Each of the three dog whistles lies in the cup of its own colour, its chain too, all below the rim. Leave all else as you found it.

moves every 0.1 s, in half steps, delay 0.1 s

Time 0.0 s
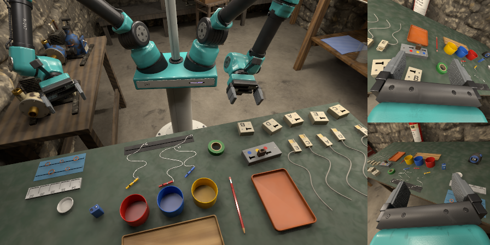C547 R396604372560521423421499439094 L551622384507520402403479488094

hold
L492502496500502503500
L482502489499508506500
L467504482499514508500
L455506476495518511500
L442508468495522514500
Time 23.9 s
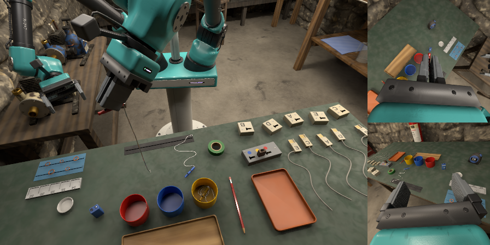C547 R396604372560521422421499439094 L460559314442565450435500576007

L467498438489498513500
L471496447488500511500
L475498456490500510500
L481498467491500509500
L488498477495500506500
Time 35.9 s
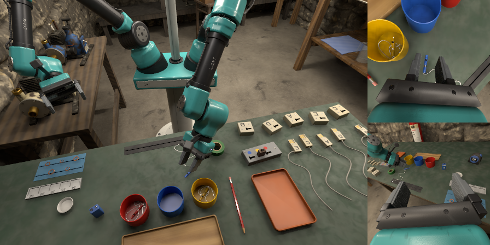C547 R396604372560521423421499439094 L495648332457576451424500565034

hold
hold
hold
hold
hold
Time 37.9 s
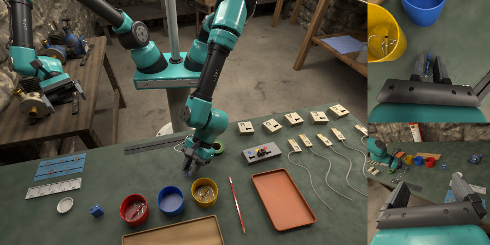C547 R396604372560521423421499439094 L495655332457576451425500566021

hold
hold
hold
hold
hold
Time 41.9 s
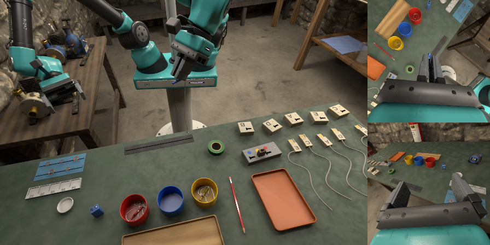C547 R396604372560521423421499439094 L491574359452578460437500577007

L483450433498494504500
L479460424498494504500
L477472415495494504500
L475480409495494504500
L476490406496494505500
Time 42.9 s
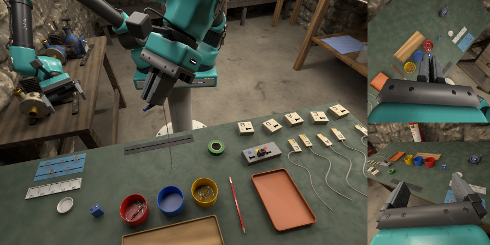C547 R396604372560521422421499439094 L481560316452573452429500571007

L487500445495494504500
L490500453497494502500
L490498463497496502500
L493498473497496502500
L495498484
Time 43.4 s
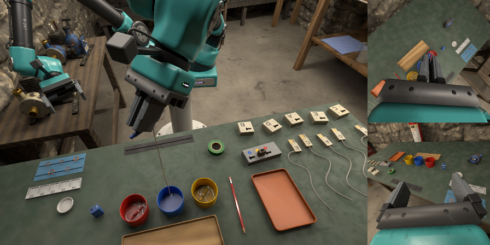C547 R396604372560521422421499439094 L478560301452571447426500567007

L497500492
hold
hold
hold
hold
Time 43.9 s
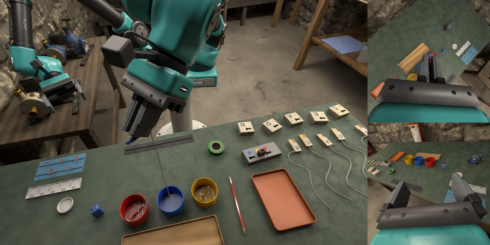C547 R396604372560521423421499439094 L477560299453570446425500566007

hold
hold
hold
hold
hold
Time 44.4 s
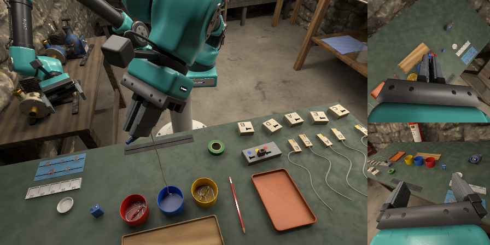C547 R396604372560521423421499439094 L477560299453570446425500566007

hold
hold
hold
hold
hold
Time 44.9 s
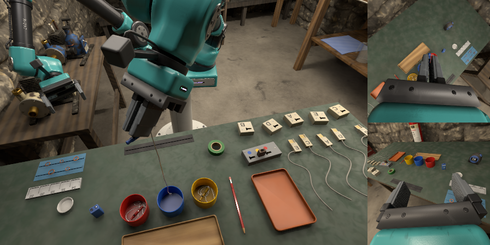C547 R396604372560521423421499439094 L477560299453570446425500566007

hold
hold
hold
hold
hold
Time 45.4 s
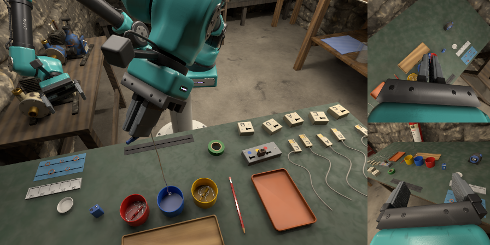C547 R396604372560521423421499439094 L477560299453570446425500566007

hold
hold
hold
hold
hold
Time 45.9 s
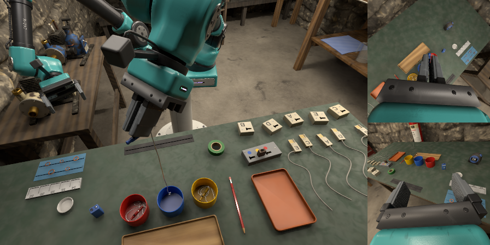C547 R396604372560521423421499439094 L477560299453570446425500566007

hold
hold
hold
hold
hold
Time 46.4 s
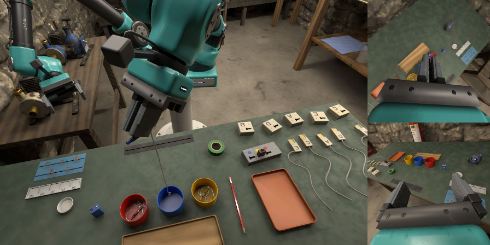C547 R396604372560521423421499439094 L477560299453570446425500566007

hold
L500512500
L500526500
L502538499
L500546500
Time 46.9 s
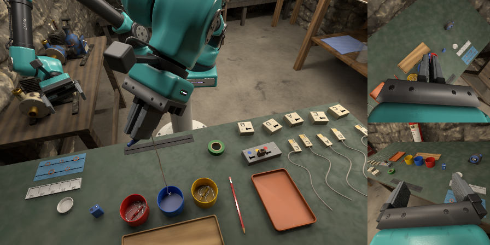C547 R396604372560521423421499439094 L477563299453570446425500566007

L500558500
L501568502
L503578500503500498500
L500582500505502494500
L497590502509506489500
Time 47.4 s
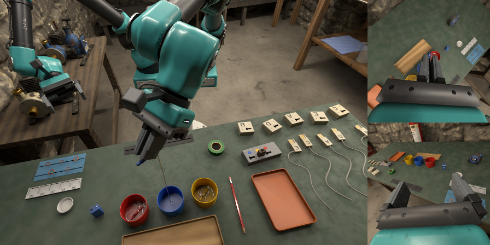C547 R396604372560521423421499439094 L478579299453570447425500566007

L498592504514510485500
L502592506516512481500
L504590509517512480500
L507588512517510480500
L508592514517510480500
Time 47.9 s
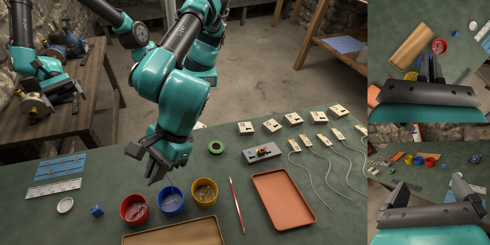C547 R396604372560521423421499439094 L478603301460583460431501572007

L507586517516512481500
L506582515515510484500
L507574512512508486500
L506566508509506491500
L504552505504502495500
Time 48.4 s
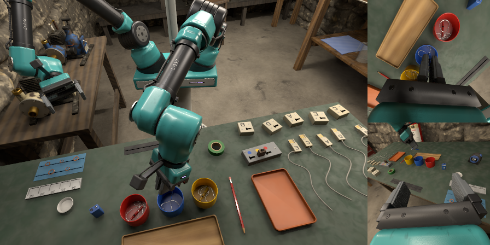C547 R396604372560521423421499439094 L479626304471593477438500579007

L501544502502502496500
L500530500
L500522500502500499500
hold
L500504500
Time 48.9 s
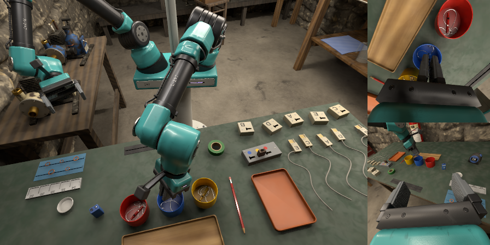C547 R396604372560521423421499439094 L480637305473594479440500580007

hold
hold
hold
hold
hold
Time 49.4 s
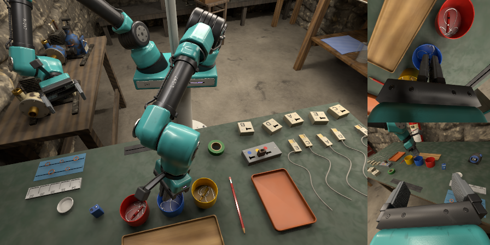C547 R396604372560521423421499439094 L480637305474594480440500580007

hold
hold
hold
hold
hold
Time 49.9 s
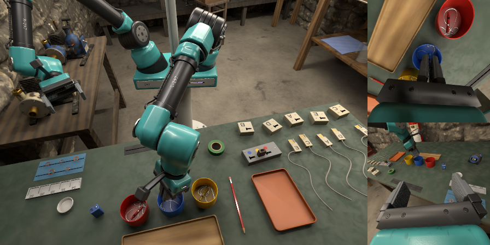C547 R396604372560521423421499439094 L480637305474594480440500580007

hold
hold
hold
hold
hold
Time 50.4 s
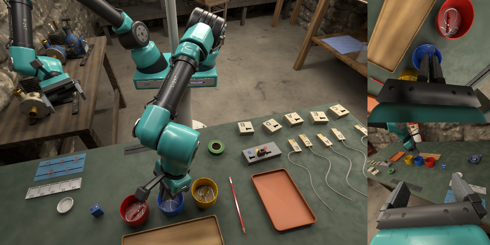C547 R396604372560521423421499439094 L480637305474594480440500580007

L501510502
L501522502
L500532500
L500538500
L500542500
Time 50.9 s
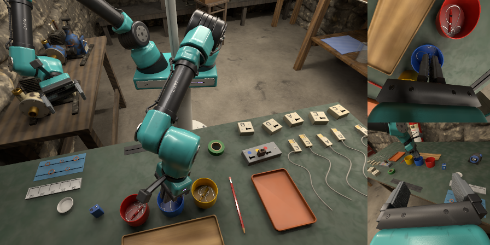C547 R396604372560521423421499439094 L480642305473594480440500580007

L500540500
L500532500
L501522502500500500510
L500512500500500500508
hold
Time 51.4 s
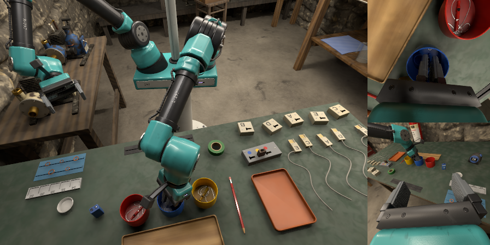C547 R396604372560521423421499439094 L480651305474594480440500580013

hold
hold
hold
hold
hold
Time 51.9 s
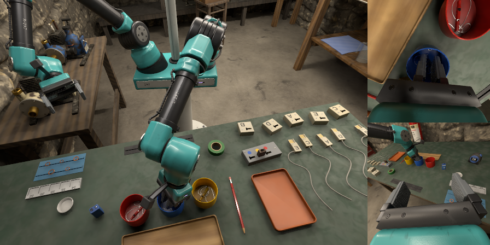C547 R396604372560521423421499439094 L480651305474594480440500580015

L500488500
L500472500
L501454502500500503500
L502442503496500505520
L504430512489500513500
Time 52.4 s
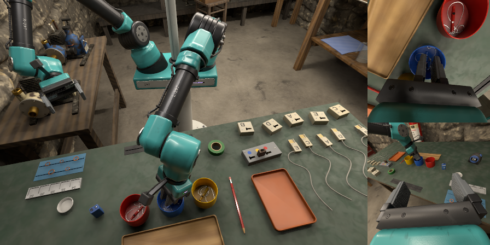C547 R396604372560521423421499439094 L480644305472594479440500580015

L505426521485502521540
L512428536483502525540
L514440549484500526540
L519446563485500523540
L520456567487500519540
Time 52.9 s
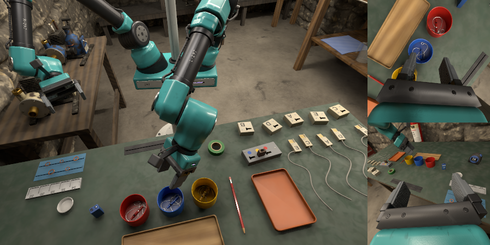C547 R396604372560521423421499439094 L482626315455583466440500580058

L519464563491500514532
L515474554496500508500
L510482540498500504500
L506488528500500503500
L503494515
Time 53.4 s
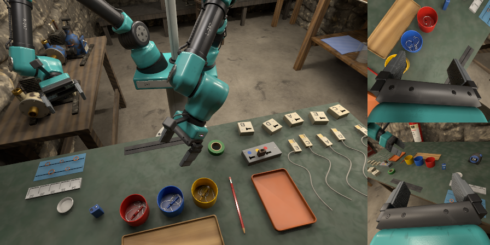C547 R396604372560521423421499439094 L486618329448576460440500580094

hold
hold
hold
hold
hold
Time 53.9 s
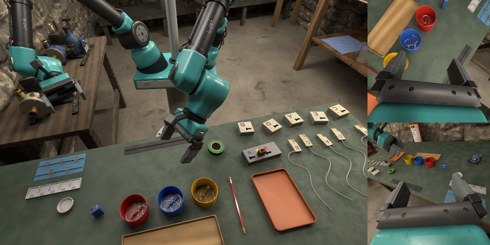C547 R396604372560521423421499439094 L486618330448576461440500580094

hold
hold
hold
hold
hold
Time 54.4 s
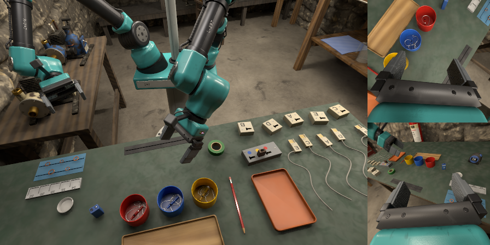C547 R396604372560521423421499439094 L486618330448576461440500580094

done
